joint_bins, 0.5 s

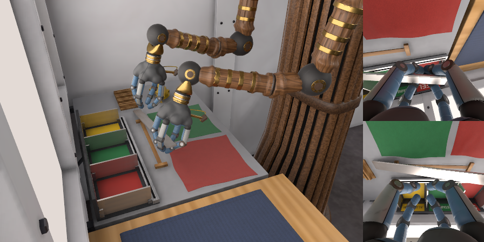R joints 23 0 -24 110 -2 -95 -37, 602 -245 167, 26 -3 -97, 77 61 19, 31, tips 0 -25 179, 25 0 179, 0 26 179, -26 0 179. L joints -32 6 1 93 -19 -79 -26, 641 12 114, 44 11 -89, -51 85 -15, 6, tips 0 13 173, 10 0 170, 0 -12 171, -10 1 170. Torso joints 605. Base. Camera 992 818 794, -39 -74 -54, -88 48 -2

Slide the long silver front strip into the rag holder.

128 128 128 128 128 128 128 40 128 128 128 128 128 128 128 128 128 128 128 128 122 91 120 147 81 202 162 20 128 135 133 138 129 134 128 117 135 118 128 135 128 128 128 128
